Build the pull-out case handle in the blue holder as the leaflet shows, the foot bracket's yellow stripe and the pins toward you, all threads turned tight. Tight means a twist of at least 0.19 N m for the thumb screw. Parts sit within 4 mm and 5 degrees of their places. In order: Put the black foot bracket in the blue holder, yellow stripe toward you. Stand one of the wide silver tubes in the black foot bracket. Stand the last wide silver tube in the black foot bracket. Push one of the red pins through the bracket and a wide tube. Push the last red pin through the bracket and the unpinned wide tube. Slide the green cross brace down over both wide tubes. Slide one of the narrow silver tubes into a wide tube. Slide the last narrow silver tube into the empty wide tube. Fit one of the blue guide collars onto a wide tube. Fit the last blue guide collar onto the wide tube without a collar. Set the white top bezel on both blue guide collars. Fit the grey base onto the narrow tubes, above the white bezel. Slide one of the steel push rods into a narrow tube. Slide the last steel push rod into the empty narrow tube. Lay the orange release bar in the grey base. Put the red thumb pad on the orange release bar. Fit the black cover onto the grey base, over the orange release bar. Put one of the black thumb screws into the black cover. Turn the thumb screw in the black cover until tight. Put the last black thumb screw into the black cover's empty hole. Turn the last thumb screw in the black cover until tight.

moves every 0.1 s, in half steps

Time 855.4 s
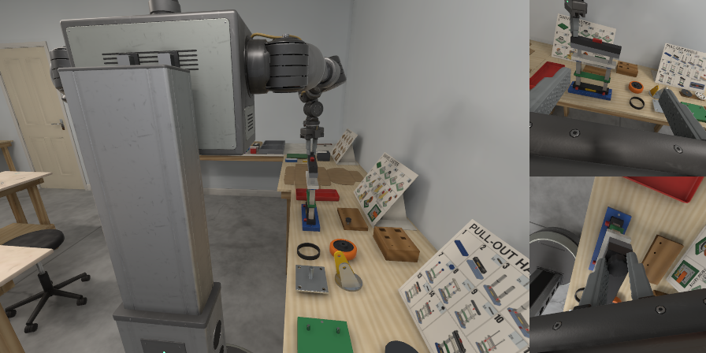C519 R555572538500600500593500536023e556484480 L441544505598516489489500401110e324499486

R500500500500608500500e498502502
R500500500500608500500e498498502
R500500500500608500500
R500500498500610500500e502502500
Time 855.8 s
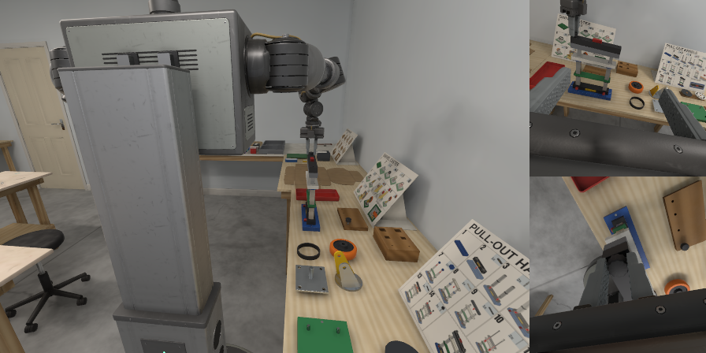C519 R555572538500600500591500459023e556485480 L441544505598515489489500401110e324499486

R500500498500610500500e502496500
R500500498500608500500e500496500
R500500498500608500500e500500500
R500500500500610500500e504498498
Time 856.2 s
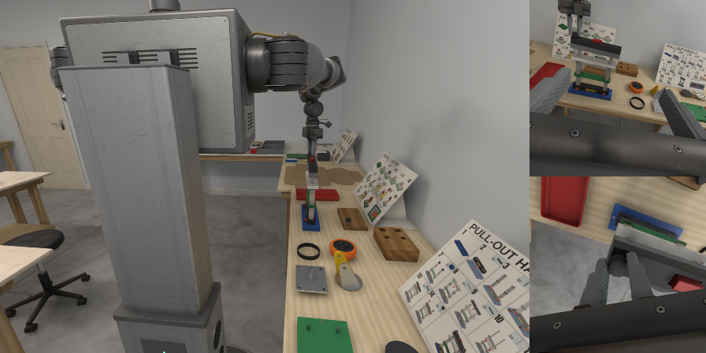C519 R555572538500600500534500406023e556485480 L441544505598516489489500401110e324498486

R500500498500608500500
R500500498500608500500e502504498
R500500500500608502500e500496498
R498500498500608502500e502492500
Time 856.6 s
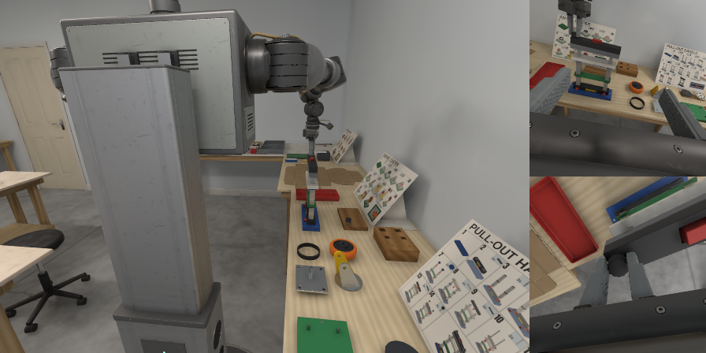C519 R555572538500600500457500410023e556485479 L441544505598516489489500401110e324498486

R498500496500610500500
R498500498500610500500e504504498
R500500500500610500500e500498498
R500500500500610500500
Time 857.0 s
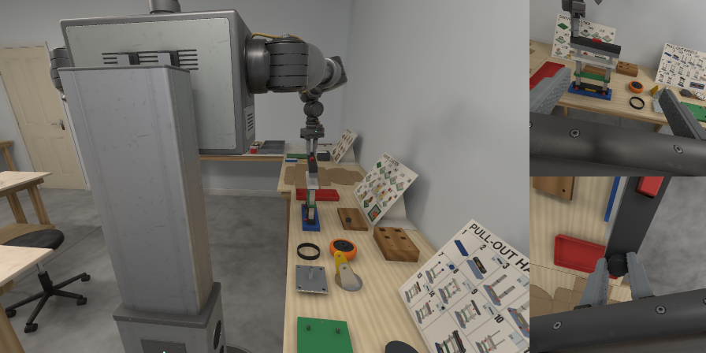C519 R555572538500600500405500468023e557485479 L441544505598516489489500401110e324499486

R498500500500608500500e498500500
R500500500500610502500e502494502
R498500500500608502500
R500500500500602500510
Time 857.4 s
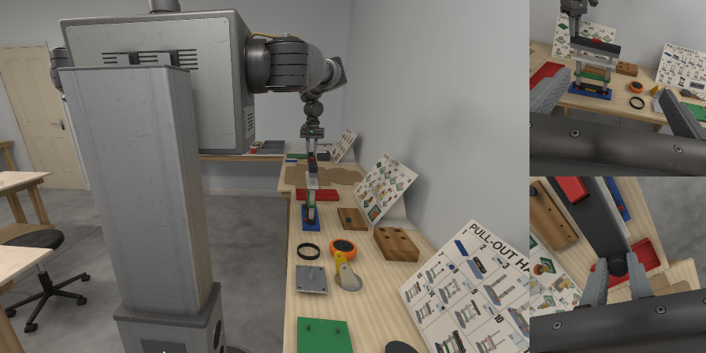C519 R554572538500600500411500545023e557485479 L441544505598516489489500401110e324499486

R500500500500564500508e502504502
hold
R500498500500504500500
R500500498500492500500
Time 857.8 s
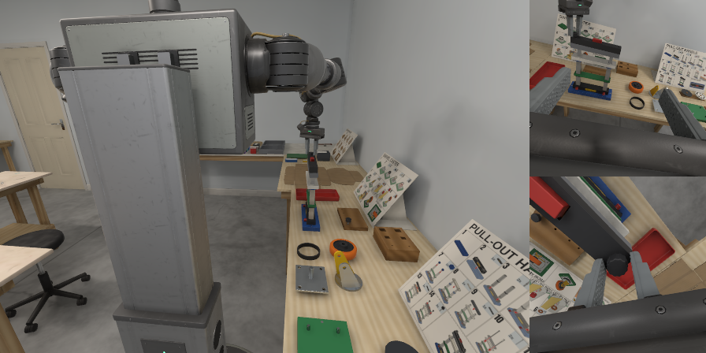C519 R554572538500600500421500562031e557486479 L441544505598516489489500401110e324498486

R500500498500456500500
R500500500500416500500
R500500500500394500500
R500498500500392500500
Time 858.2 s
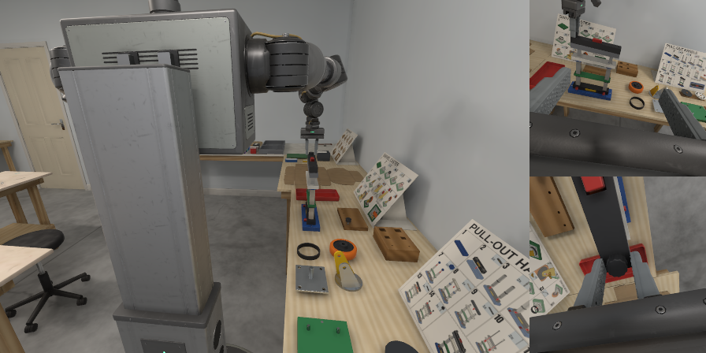C519 R555573538500600500400500505031e557484479 L441544505598516489489500401110e324498486

R500498500500392500500e498476502
R502500500500392500500
R502500500500392500500
R500498500500390500500e500500500
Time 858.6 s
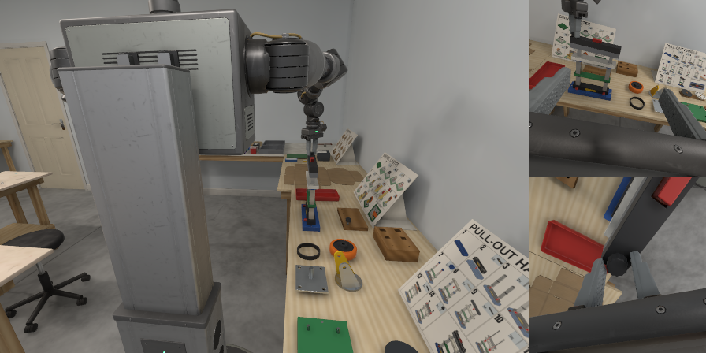C519 R555572538500600500426500432031e556480480 L441544505598515489489500401110e324499486

R500498500500392500500
R502502500500392500500e500502502
R500498502500392500500
R500500500500390500500e500502502
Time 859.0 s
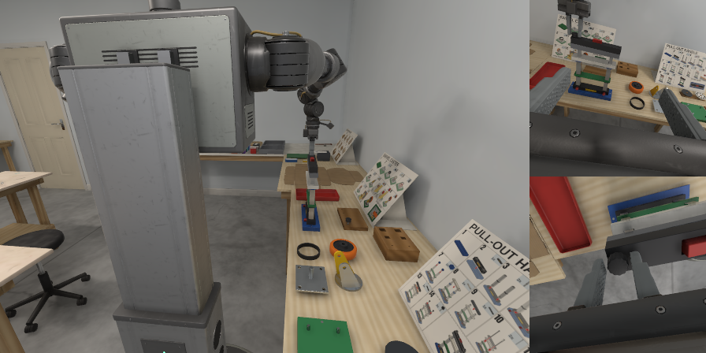C519 R555572538500600500497500400031e555479480 L441544505598516489489500401110e324498486

R500500500500392500500e504506502
R502500500500392500500
R500500502500390500500e498498502
R500500500502390500500e502504500
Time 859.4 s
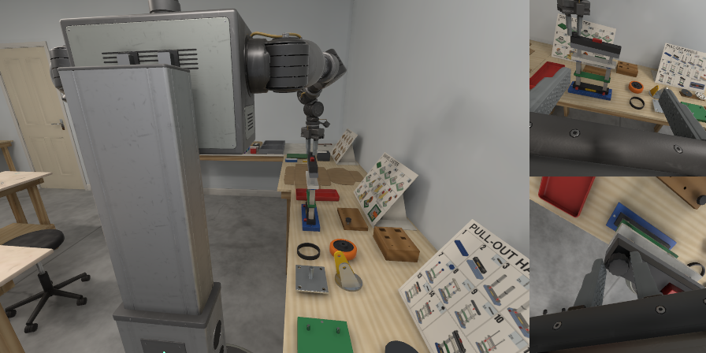C519 R555573538500600500569500428031e555480480 L441544505598516489489500401110e324499486

R500500500500390500500e504504498 Le500502498
R500498500500392500500
R498502498500392500500e500504498
R498494502502390500500
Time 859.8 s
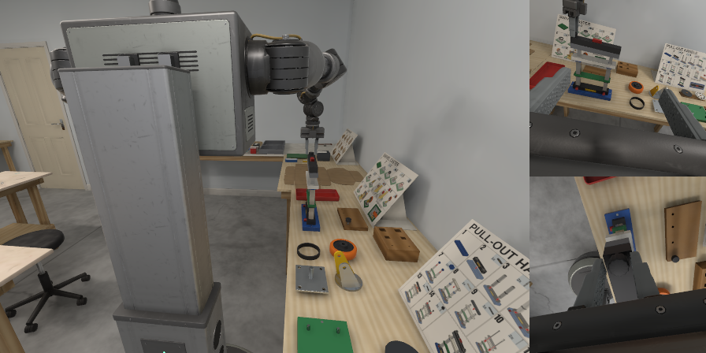C519 R554572538500600500600500499031e555480480 L441544505598515489489500401110e323499486

R500502498500390500500e504504500
R500498500500392500500e502506502
R500502498500392500500
R500502498500392500500e500502498
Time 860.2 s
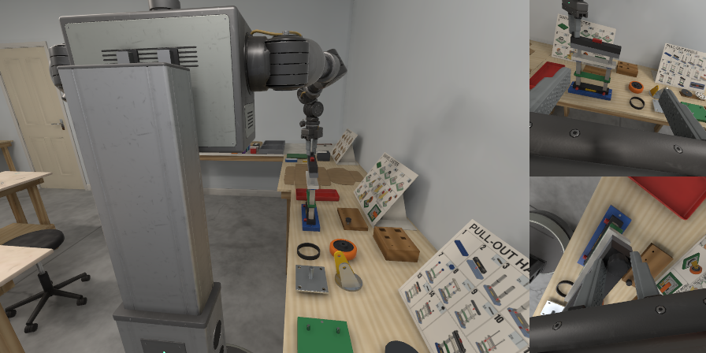C519 R554573538500600500570500571031e555480480 L441544505598516489489500401110e324498486

R498500500500392500500
R498498500500398500500e498494500
R498496500500436500500
R500500498500478500500
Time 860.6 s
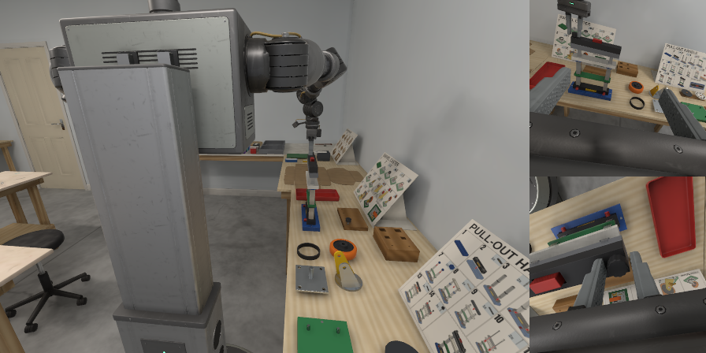C519 R554572538500600500520500598031e555479480 L441544505598515489489500401110e324498486

R502502498500496500500
R502500500500500500469
hold
hold
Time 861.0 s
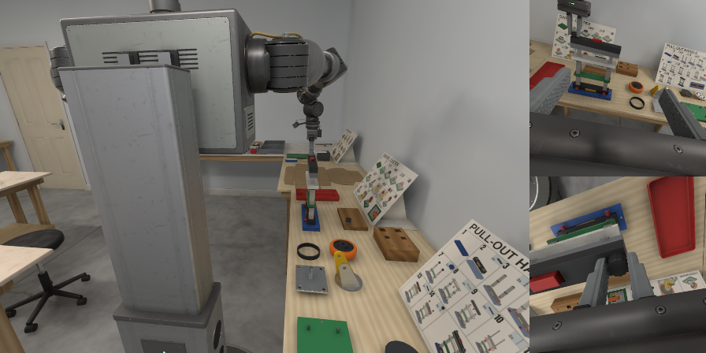C519 R554572538500600500519500598024e555479480 L441544505598516489489500401110e324499486

hold
hold
hold
R500500500500544500500
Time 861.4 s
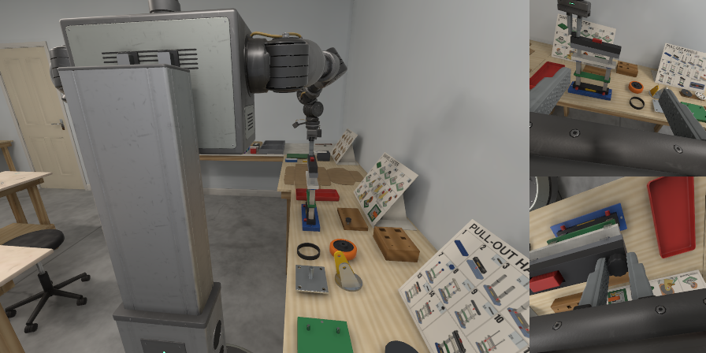C519 R554572538500600500522500597023e555479480 L441544505598516489489500401110e324499486

R500500500500588500500
R500500500500608500500
R500500500500608500500
R500500500500608500500
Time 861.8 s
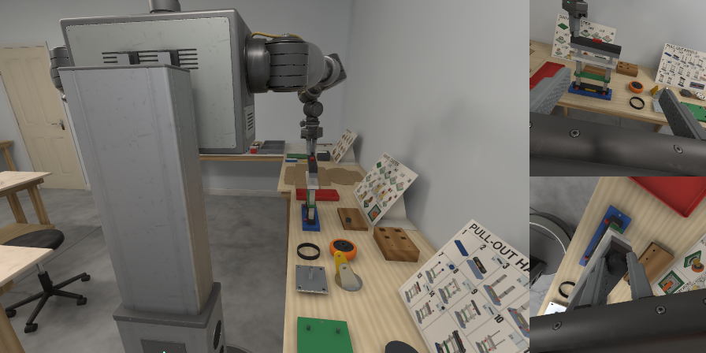C519 R554573538500600500584500554023e556483480 L441544505598516489489500401110e324499486

R500500500500608500500
R500500500500608500500e498506500
R500500500500608500500
R500500500500608500500e500498502
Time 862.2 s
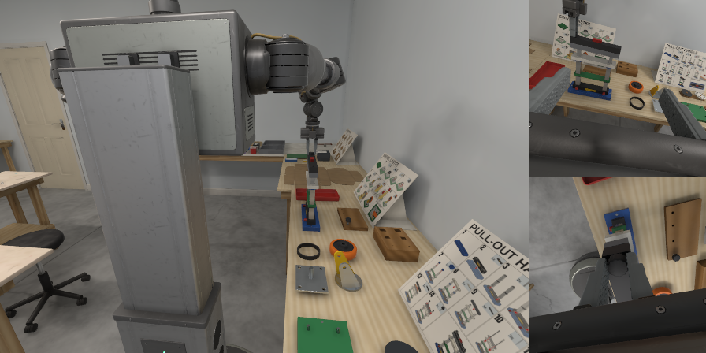C519 R555573538500600500597500477023e556485480 L441544505598515489489500401110e323499486

R500500500500608500500e500494502
R500500498500608500500
R500500498500608500500e502500500
R502500498500608500500
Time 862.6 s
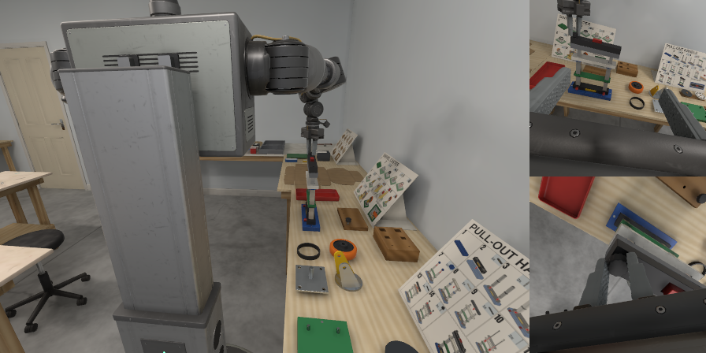C519 R555573538500600500552500415023e556485480 L441544505598515489489500401110e323499486

R500500498500608500500e500496500
R500500498500610500500
R500500498500608500500e500496498
R500500498500608500500
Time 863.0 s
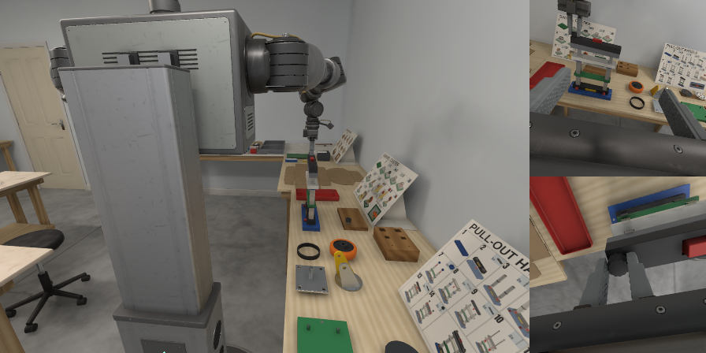C519 R555573538500600500475500403023e556485480 L441544505598516489489500401110e324499486

R500500498500610500500e502496500
R500500500500608500500
R498500500500608502500e500496498
R498500498500610502500
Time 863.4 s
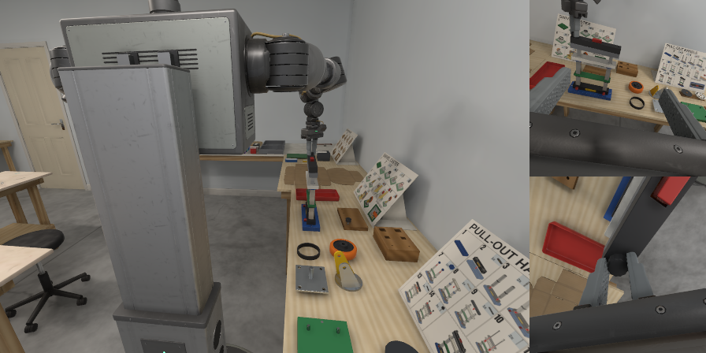C519 R555573538500600500413500450023e556485479 L441544505598516489489500401110e324499486

R498500498500610500500e502498498
R500500498500610500500e502496498
R498500500500608500500
R500500500500608502500e502500500
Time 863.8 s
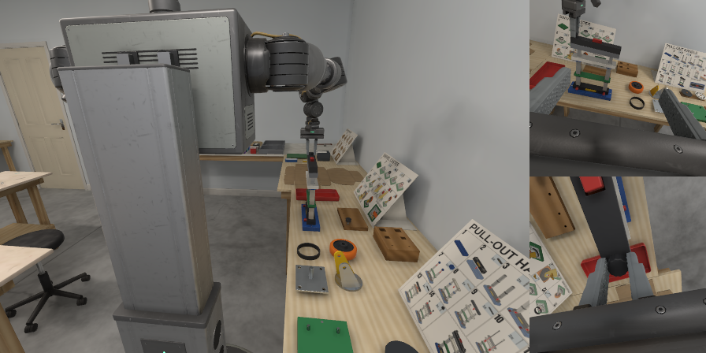C519 R554573538500600500404500527023e557485479 L441544505598516489489500401110e324499486

R500500500500600502510
R500500500500566500508
hold
hold
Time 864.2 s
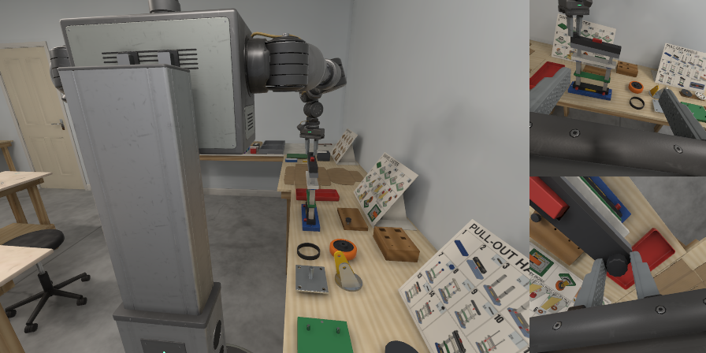C519 R554573538500600500421500562031e557486479 L441544505598516489489500401110e324499486

R500498500500492500500
R500498498500456500500
R500500498500416500500
R500500498500396500500e500478500
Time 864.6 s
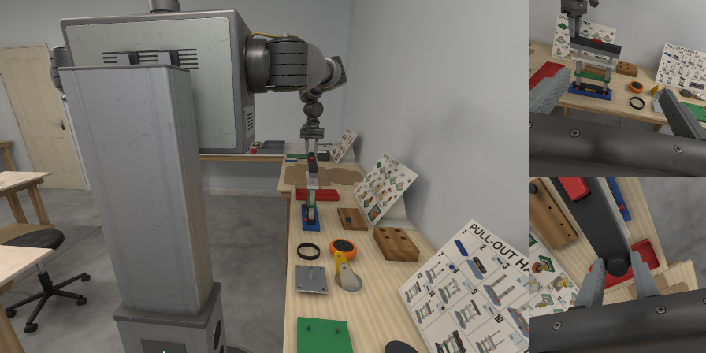C519 R554573537500600500403500525031e557485479 L441544505598515489489500401110e324499486

R500500500500392500500
R500498500500392500500
R500500500500392500500
R502498500500392500500
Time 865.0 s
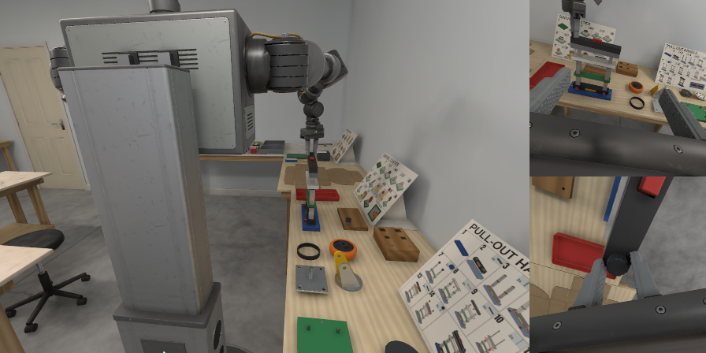C519 R555573537500600500414500449031e556480479 L441544505598515489489500401110e324499486

R502500500500392500500e498496500
R500498500500390500500e498506500
R500500500500390500500
R500498502500390500500e496504502
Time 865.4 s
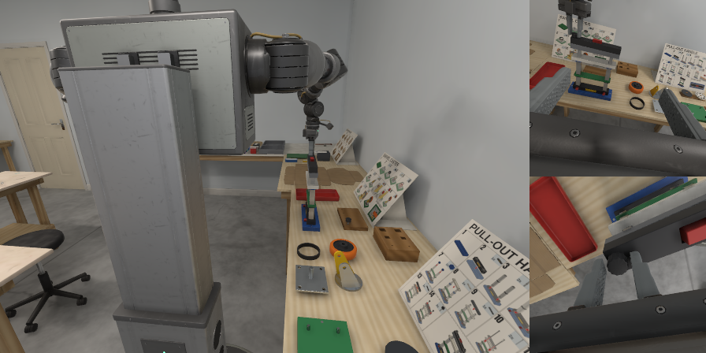C519 R555573538500600500477500403031e556480480 L441544505598516489489500401110e323499486

R500502500500392500500
R502500500500392500500e498504500
R500498502500392500500
R500500502502392500500e502502500
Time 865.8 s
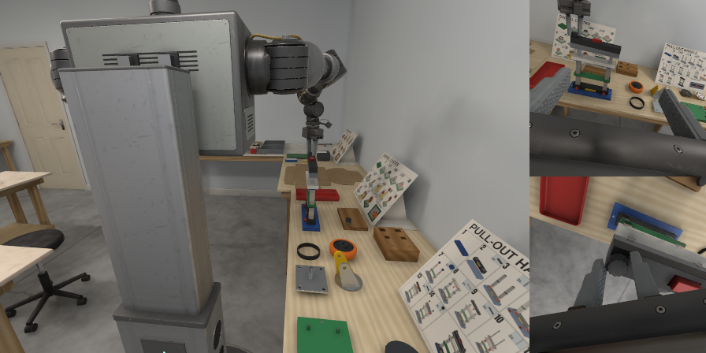C519 R555573538500600500554500416031e555480480 L441544505598515489489500401110e323499486

R498498502502392500500
R502502498500390500500e502500500
R500502498500392500500e500508498
R500498500500392500500
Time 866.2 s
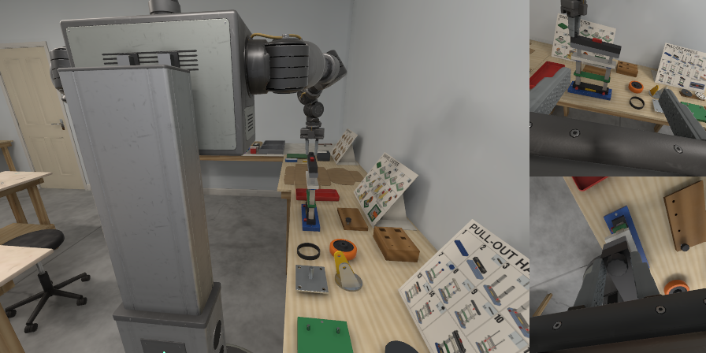C519 R555573538500600500598500479031e555481480 L441544505598515489489500401110e324499486

R498498502500390500500e500496502
R498500500500392500500e502500502
R500502498500392500500e502504500
R500498500500392500500e502504500
